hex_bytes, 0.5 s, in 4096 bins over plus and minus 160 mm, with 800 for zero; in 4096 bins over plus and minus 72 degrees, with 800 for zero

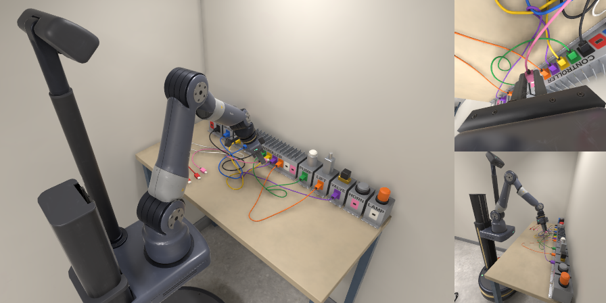R 116 820 1035, 41 91 11, -26 0 97, 17. Base. Camera 939, -2 60 80, 100 3 0

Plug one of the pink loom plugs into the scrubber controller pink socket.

5A060CB3B6DD80659CFF6800800800
